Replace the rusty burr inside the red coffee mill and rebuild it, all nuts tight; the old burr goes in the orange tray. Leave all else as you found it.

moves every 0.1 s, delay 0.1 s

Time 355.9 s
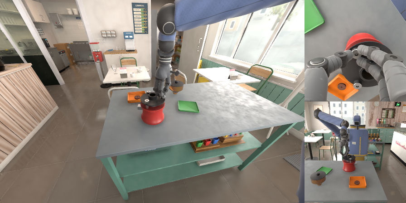C534 R514577379500600500430500429007t500484676i515514677m485514677e609467327

R500502496499548500500e505510507
R499501496499548500500e504510507
R499501496500547500500e504511507
R499501496500547500500e504511507
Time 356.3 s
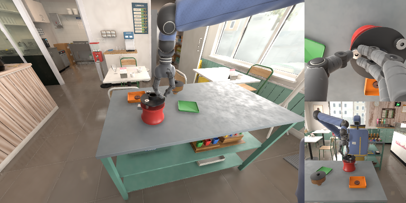C534 R514577378500600500400500492007t500485676i515514677m485514677e611471329

R498501496500548500500e504511508
R498501496500547500500e503511508
R498501496499547500500e503510507
R498500497499544500500t500503499e502509506
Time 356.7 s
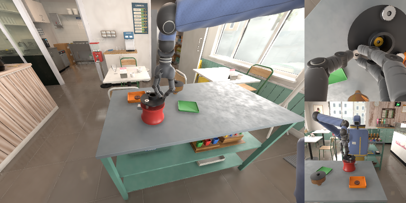C534 R514577377500600501415500553007t500485676i515514677m485514677e612474331

R498496497500528500500t500501500i500499500m500499500e501501500
R498491498500510500500t500499500i500501500m500500499e499493494
R499492498t500497500i500502500m500502500e499494495
R499496498i500501500
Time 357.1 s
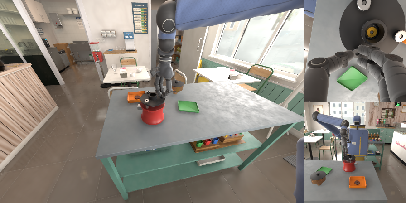C534 R514575377500600500451500587006t500486676i515514677m485515678e612473331

Rt500496500i500502500
Ri500502501
R499499499500497500500
R499499499500480500500
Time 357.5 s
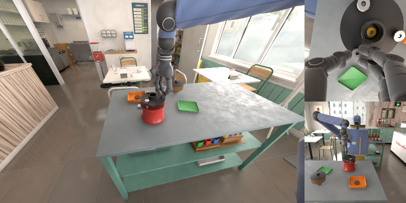C534 R514574377500600500451500587012t500482676i515516677m485517677e612472330

R500499500500462500500e499496497
R500498500500454500500
R500498500500453500500e498494495
R499499500500453500500
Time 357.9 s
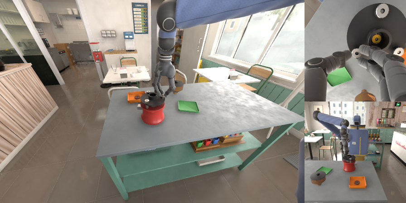C534 R514574377500600500416500554013t500481676i515517678m485517678e611471329

R499499500501454500500t500500501e498494496
R499499500501453500500
R499499500500453500500e497493495
R499499500500453500500
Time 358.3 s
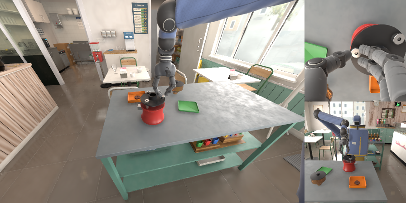C534 R514575378500600500401500485013t500481677i515517678m485517678e610467327

R498498500500453500500e496492495
R498498500500452500500
R498499500500452500500e495492495
R498499499501454500500
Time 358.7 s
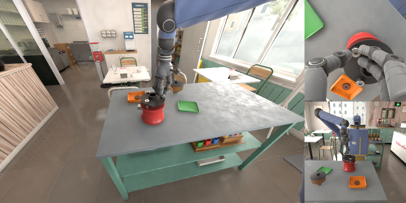C534 R514575378500600500437500423013t500481677i515517678m485517678e607463324

R498498499501454500500
R498498499500453500500e494492494
R498499499500452500500
R498499498500452500500e493491493
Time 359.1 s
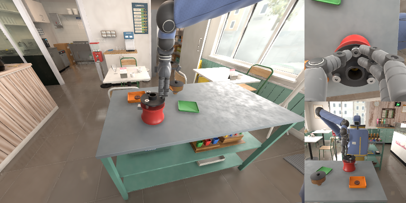C534 R513575379500600500503500400013t500481677i515517678m485517678e605459321

R498499498500453500500
R498498499501453500500
R498498498501453500500e494491493
R498499498500454500500
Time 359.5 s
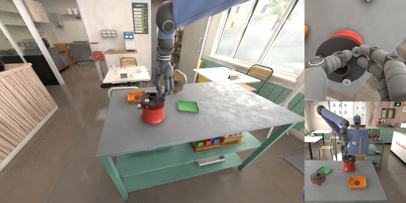C534 R513574379500600500570500428013t500481677i515517678m485517678e602455318

R498498498500453500500e492491493
R499499498500453500500
R500499498500453500500e493491492
R499498498500453500500
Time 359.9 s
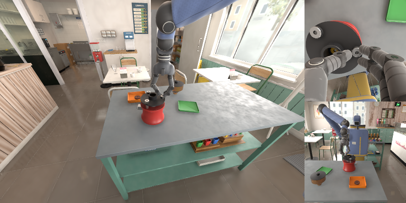C534 R513575378500600500600500492013t500481677i515517678m485517678e598451314

R499498498500453500500
R500499498500453500500e493492491
R500499498500452500500
R499500498500458500500t500504500i500496500m500496501
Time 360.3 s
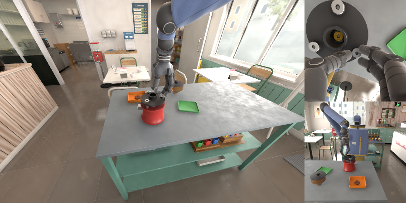C534 R513575378500600500580500560013t500481677i515517678m485517678e594446310

R499505498500477501500t500504499i500498500m500499500
R500508499t500502499i500499500e506508510
R500506499500500500500t500502499i500499499m500498499e505508509
Rt500505498i500497498m500496499e502505506
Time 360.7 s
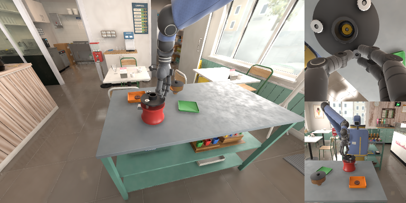C534 R513576378500600500550500586009t500484677i515515678m485515678e593445310

Ri500497499
hold
R499502499500506500500e508510510
R498503499500524500500e526530527
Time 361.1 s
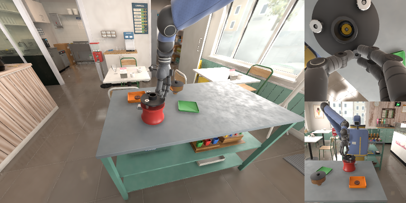C534 R513577378500600500550500586007t500485676i515513677m485515677e593446310

R499503499500540500500e529535530
R500502500500547500500
R498502499500549500500
R498502499500550500500e508514512
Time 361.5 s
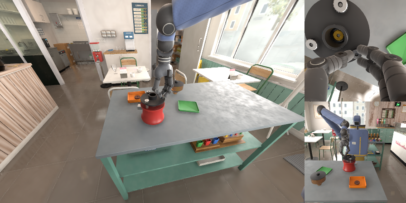C534 R513576378500600500586500551006t500485676i515512677m485515677e601455319

R500502499500549500500
R500502499500549500500e508513511
R500502499499550500500
R499502499500549500500e506512510
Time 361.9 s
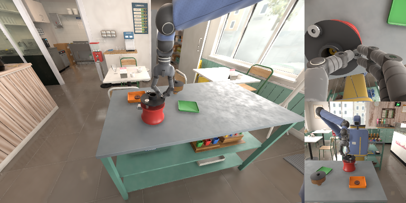C534 R513576378500600500598500479006t500485676i515513677m485515677e605460322

R499502498500549500500
R500502498500549500500e507512509
R500502498500547500500
R499502498500545500500
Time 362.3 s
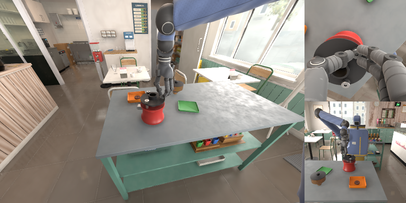C534 R513577379500600500565500424006t500485676i515513677m485515677e607464326

R499502498500544500500e502505503
R499502498500546500500e501502501
R499502497500549500500
R500502497500549500500e506511507
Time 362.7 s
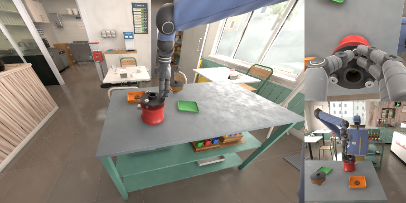C534 R513577379500600500493500400006t500485676i515513677m485514677e608466327

R500502498499547500500
R499502497499547500500e505511508
R499502497500547500500
R499502497500546500500e505511507
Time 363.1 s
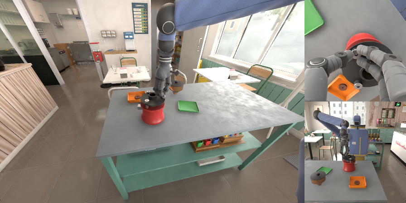C534 R514577378500600500428500430006t500485676i515512677m485514677e610470329

R499502497500547500500
R499502497500547500500e505510506
R499502497500548500500
R499502497500547500500
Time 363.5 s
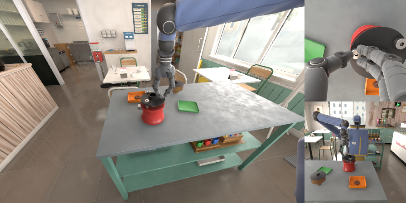C534 R514577378500600500400500493006t500485676i515512677m485514677e612473331

R499502497499547500500e504510506
R499501497499548500500
R498501497500548500500e503509506
R499502497500546500500
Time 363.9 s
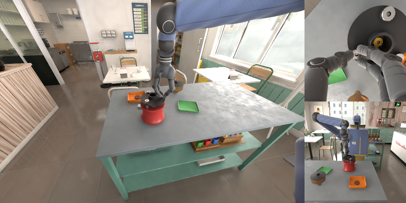C534 R514577377500600500420500560005t500486675i515512677m485515678e613476333

R498502497500544500500e501502501
R499500498500540500500t500501500m500496499e496491494
R499496498500524500500t500500501m500499500e496487491
R500492498t500498500i500502500m500501500e498489492
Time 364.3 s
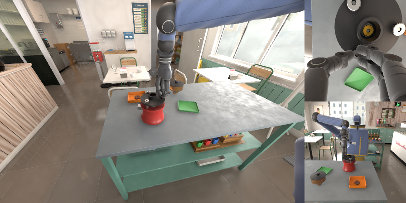C534 R513577377500600500473500596004t500487675i515511677m485516678e612475332

R501493498t500497500i500503500m500502500e499494495
Re500499499
R499498499t500497501i500503501m500501500
Rt500497501i500503501
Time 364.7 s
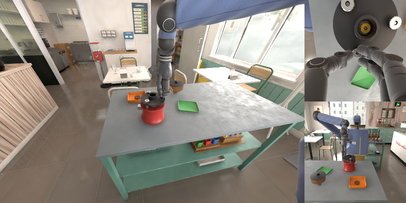C534 R514575377500600500480500598009t500485675i515514677m485518678e612472330

Ri500503501
hold
Rt500499500
R498499498
hold
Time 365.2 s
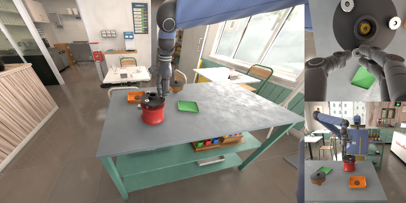C534 R513575377500600500480500598013t500482676i515517678m485518678e612472330

hold
R499499499500497500500
R500499499500480500500
R500499499500462499500e498495496
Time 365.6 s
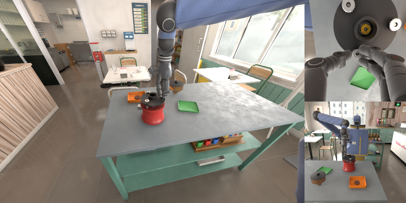C534 R513575377500600500478500598013t500481676i515517678m485518678e612472330

R500498499500454499500
R500498500500453500500e498494495
R500499500500453500500
R500499500500453500500e498494495
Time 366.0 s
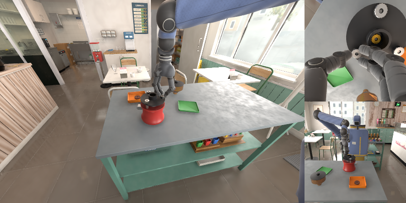C534 R514575377500600500423500564014t500481676i515517678m485518678e610469328

R500499500500454500500
R499498500500453500500e497493495
R499498500500453500500
R498498500500453500500e495493495
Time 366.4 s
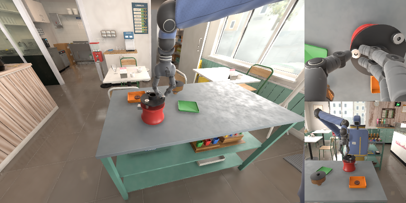C534 R514575377500600500401500488014t500481676i515517678m485518678e609465325

R498499501500453500500
R498499500501453500500e495492495
R499499499500453500500
R499498499500453500500e494492495
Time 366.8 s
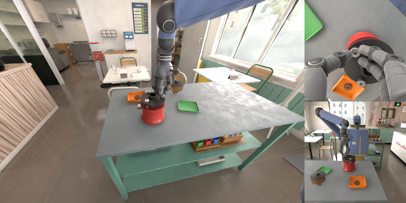C534 R514575378500600500434500425014t500481676i515517678m485518678e606461322

R498499500500453500500
R497499499501453500500e494492494
R498499499501452500500t500496500i500505500m500504500
R498498499500453500500e494492493
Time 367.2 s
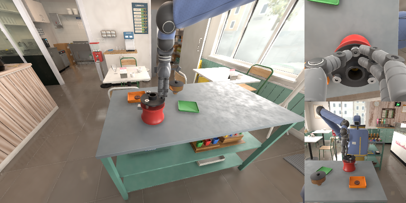C534 R513575378500600500501500400014t500481676i515517678m485518678e603457320

R498499499500455500500m500503500
R498502498500469500500
R499506498500489500500t500499500e504507508
R500508499e508513513
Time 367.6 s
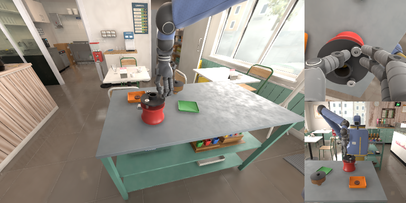C534 R513576378500600500552500415021t500478676i515522678m485521678e600454317

R500508500t500502500i500498500m500497500e508514512
Rt500504500i500496500m500495500e505510508
R499500498m500495500
Rt500499500i500496500m500495500
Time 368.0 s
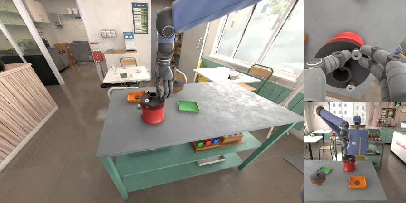C534 R513579378500600500552500415018t500479677i515520678m485518678e603458321

Rt500502499i500499499m500498499
Rt500512495i500493497m500492496
Rt500522491i500486495m500486494
Rt500525488i500483493m500484493
Rt500524489i500483493
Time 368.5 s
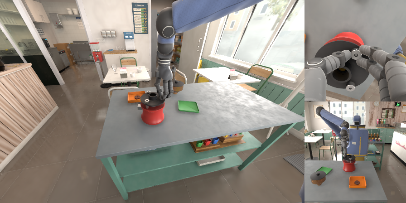C534 R513579378500600500552500415014t500480676i515518677m485514677e603459322

Ri500482493m500488495
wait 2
R500498498500512500500e511517512
R500498499500525500500
R501498499500529500500
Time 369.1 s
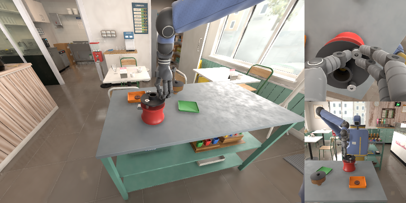C534 R513579378500600500550500413010t500482676i515518677m485511676e605461324

R500498498501530499500
R501498498500530500500
R501498498500530500500
R501498497500530500500e504506504
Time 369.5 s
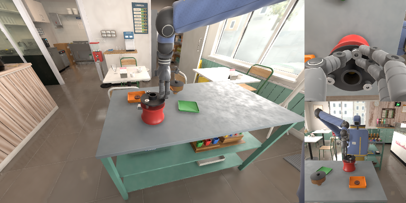C534 R513579378500600500503500400010t500482676i515516677m485512676e608466326

R500498497500528499500
R499498497500518499500
R499499499500498500500i500487494m500485494
hold
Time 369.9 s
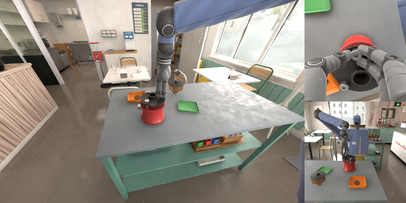C534 R513579378500600500467500406010t500482676i515514676m485514676e608467327

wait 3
Rt500520491i500488495m500487495
Rt500508497i500495498m500495498
Rt500499500i500501500m500501500
Rt500498500i500502500m500502500
Rt500497500i500503500m500503500
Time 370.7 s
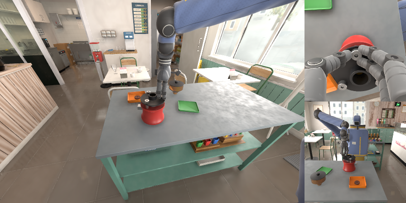C534 R513579379500600500473500404012t500481676i515516677m485515677e609468328

hold
Ri500502500m500502500
hold
R499498499
R499492498
R499485499t500498500i500504500m500504500
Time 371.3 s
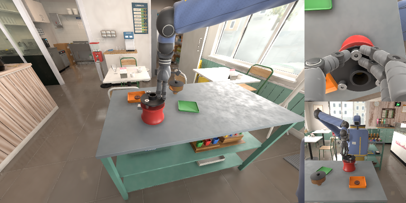C534 R513579379500600500473500404018t500478676i515519677m485518677e609468328

R499479500t500489501i500513501m500513501
R501476503500501499500t500480501i500521501m500522501e497489491
R506480514500506499500t500474501i500527501m500527501e497492494
R512487526500511500500t500472500i500529500m500529500
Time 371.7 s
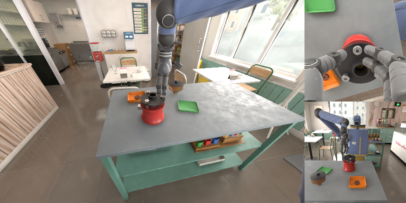C534 R514570380500600500471500404045t500465677i515533678m485533678e608464324

R518495537500515500500t500471500i500529500m500529500
R522499544501518499500t500471500i500529500m500529500
R522500547501519499500t500475500i500528500m500525500e493509512
R522500548501519499500t500475500i500522501m500524501e491508513
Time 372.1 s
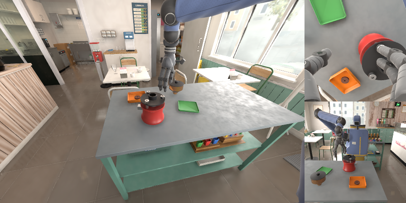C534 R523568398500600500449500414115t500430677i515568679m485567679e607466327

R522501547501519499500t500484500e491511515
R523504547501519499500t500492500i500510499m500512499e491513517
R524507548501519499500t500494499e489515519
R522509547501519499500t500497499e487517521
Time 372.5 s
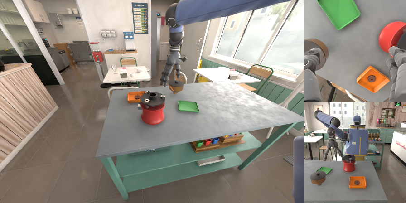C534 R533569419500600499426499432152t500411678i515587679m485588679e603470333

R522512546501519499500e486520522
R522513545502519499500i500501500e485521523
R522513545502519499500e482522523
R521512545502519499500
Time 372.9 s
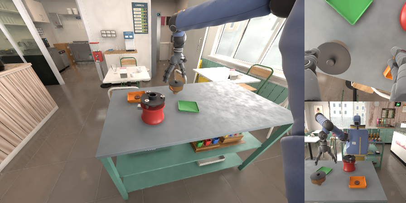C534 R542574437500600499412499453152t500408677i515590678m485590678e597477342

R519511541501518499500
R515509533501517499500
R511506523502514499500
R507503514502509499500
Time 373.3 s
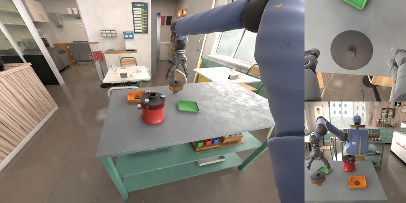C535 R552580457500600499402500482152t500408677i515591678m485590678e588486351

R503500506501504499500
hold
hold
hold
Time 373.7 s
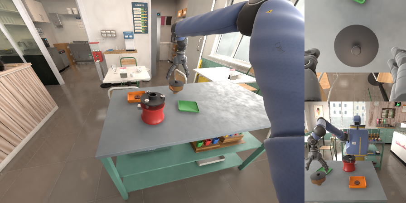C534 R553580460500600500401500488152t500408677i515591678m485590678e586489353

R499506499
R499514500
R499523500
R498528500
